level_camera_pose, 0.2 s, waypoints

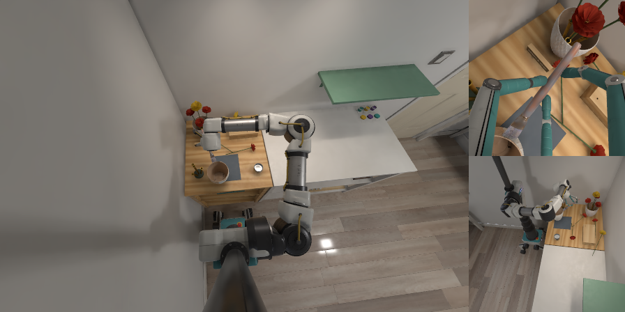R -177 829 484, -27 82 50, 89 1 46, 30, tips 0 -5 198, 25 15 199, -26 14 200. Base. Camera 1853, 0 91 42, 100 0 0
R456707371473582550589501546030t500500500i500500500m500500500 B500500500

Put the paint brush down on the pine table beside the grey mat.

R456699371472579554589500546027t500518492i498487498m501487498
